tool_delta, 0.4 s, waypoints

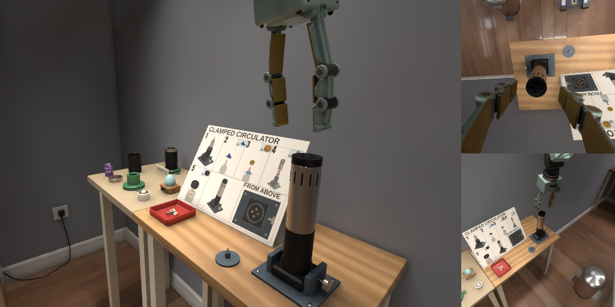R 127 41 483, 15 99 4, -52 4 85, 90. Camera 395, 1 23 97, 100 -3 0

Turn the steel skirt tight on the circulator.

R539509466508472494500
